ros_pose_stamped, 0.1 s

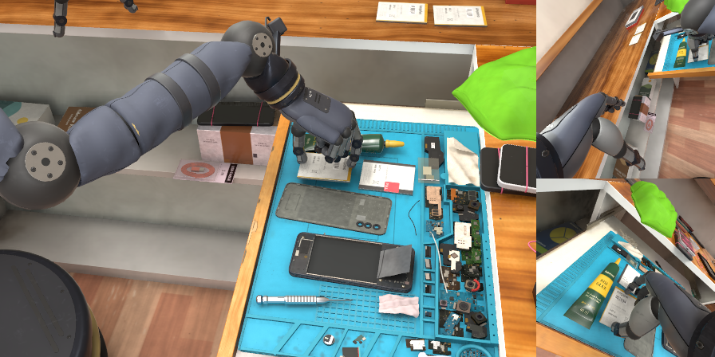R 630 -392 692, 0 0 -100, 70 -72 0, 40, tips 15 9 124, 15 82 126, 6 45 64, -9 41 56, -21 41 51. L 435 -73 866, 0 0 -100, -100 0 0, 96, tips 15 12 123, 21 -106 124, 4 -106 125, -13 -107 122, -28 -104 102. Camera 177 -951 1338, 38 62 -69, 82 -57 -6
right_pose: {position: {x: 0.6304, y: -0.3922, z: 0.6925}, orientation: {x: -0.926, y: -0.377, z: -0.003, w: 0.001}}
right_gripper: {position: 0.0398}
right_thumb: {thumb_x: 0.0152, thumb_y: 0.0087, thumb_z: 0.1244}
right_index: {index_x: 0.0154, index_y: 0.0823, index_z: 0.1255}
right_middle: {middle_x: 0.0064, middle_y: 0.0447, middle_z: 0.0636}
right_ring: {ring_x: -0.0095, ring_y: 0.0412, ring_z: 0.0564}
right_little: {little_x: -0.0214, little_y: 0.0413, little_z: 0.0512}
left_pose: {position: {x: 0.4354, y: -0.0727, z: 0.8658}, orientation: {x: 0.707, y: -0.707, z: -0.001, w: 0.000}}
left_gripper: {position: 0.0960}
left_thumb: {thumb_x: 0.0151, thumb_y: 0.0120, thumb_z: 0.1231}
left_index: {index_x: 0.0211, index_y: -0.1056, index_z: 0.1242}
left_middle: {middle_x: 0.0040, middle_y: -0.1062, middle_z: 0.1253}
left_ring: {ring_x: -0.0126, ring_y: -0.1069, ring_z: 0.1215}
left_little: {little_x: -0.0281, little_y: -0.1044, little_z: 0.1022}

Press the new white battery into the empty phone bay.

right_pose: {position: {x: 0.6238, y: -0.4040, z: 0.7124}, orientation: {x: -0.928, y: -0.374, z: -0.003, w: 0.001}}
right_gripper: {position: 0.0252}
right_thumb: {thumb_x: 0.0160, thumb_y: 0.0232, thumb_z: 0.1234}
right_index: {index_x: 0.0162, index_y: 0.0690, index_z: 0.1244}
right_middle: {middle_x: 0.0064, middle_y: 0.0447, middle_z: 0.0635}
right_ring: {ring_x: -0.0105, ring_y: 0.0431, ring_z: 0.0556}
right_little: {little_x: -0.0211, little_y: 0.0413, little_z: 0.0510}
left_pose: {position: {x: 0.4349, y: -0.0727, z: 0.8662}, orientation: {x: 0.707, y: -0.707, z: 0.000, w: 0.000}}
